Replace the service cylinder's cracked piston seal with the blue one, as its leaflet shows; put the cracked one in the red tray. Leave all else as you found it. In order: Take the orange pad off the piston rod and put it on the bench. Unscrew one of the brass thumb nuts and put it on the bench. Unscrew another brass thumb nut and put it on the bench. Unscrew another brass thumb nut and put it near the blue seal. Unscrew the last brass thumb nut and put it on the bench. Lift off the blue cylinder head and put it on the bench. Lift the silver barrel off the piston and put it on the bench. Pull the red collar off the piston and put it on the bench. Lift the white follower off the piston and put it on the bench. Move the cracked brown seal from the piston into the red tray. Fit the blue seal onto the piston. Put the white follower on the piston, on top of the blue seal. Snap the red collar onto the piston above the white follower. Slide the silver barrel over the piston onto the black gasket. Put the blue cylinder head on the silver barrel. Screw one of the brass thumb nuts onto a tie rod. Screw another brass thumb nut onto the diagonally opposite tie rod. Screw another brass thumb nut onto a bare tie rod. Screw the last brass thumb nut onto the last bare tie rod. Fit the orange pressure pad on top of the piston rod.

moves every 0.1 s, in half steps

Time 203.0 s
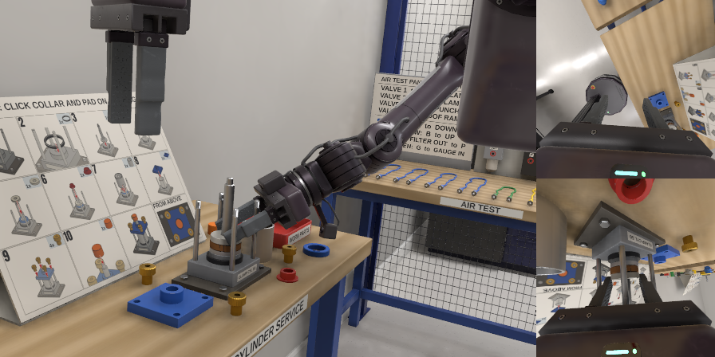C512 R484566465417550474530500404048e592490522 L467515378500600500447500585062e488437308

hold
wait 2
R502486498
R502470498
R502454500
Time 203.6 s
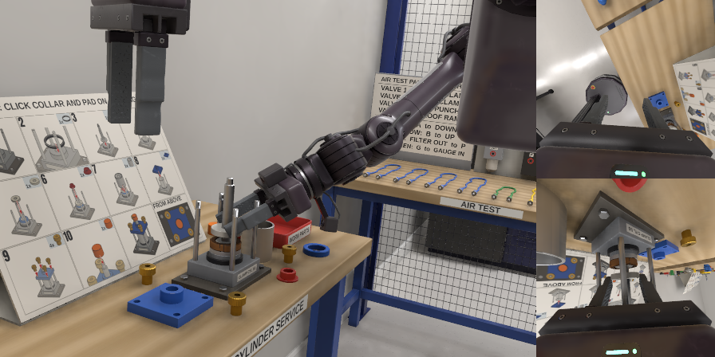C512 R484562465417550474529500404048e593488523 L467515378500600500447500585062e488437308

R502440500
R502432498
R500426500
R502424500
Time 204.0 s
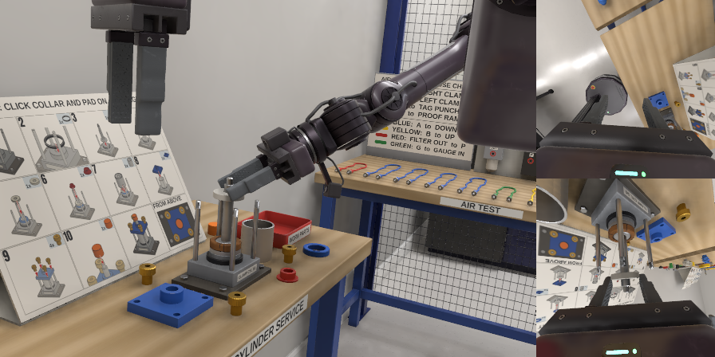C512 R484547465417550474529500404048e598482524 L467515378500600500447500585062e488437308

R506430497500502500500
R528454482500514500500
R551484468500524500500e510506497
R560512463500530502500e496526496
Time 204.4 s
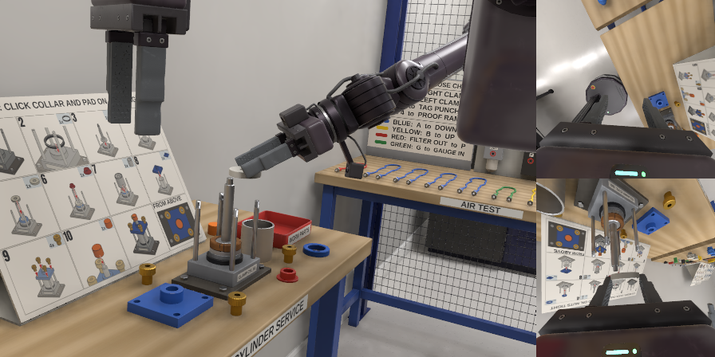C512 R491539460415550485517500401048e602480524 L467515378500600500447500585062e488437308

R558534463500532502500e481560488
R549556472500532500500e472596475
R538574483500532500500e468620459
R527588492500534500500e457624444
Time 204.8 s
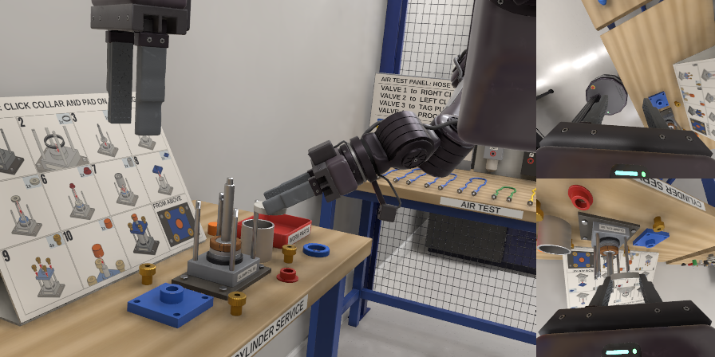C512 R500550455413550503496499400048e597498519 L467515378500600500447500584062e488437308

R520592496502536500500
R514590497502534500500
R510586501502532502500e487590423
R506574503502528502500e509574426
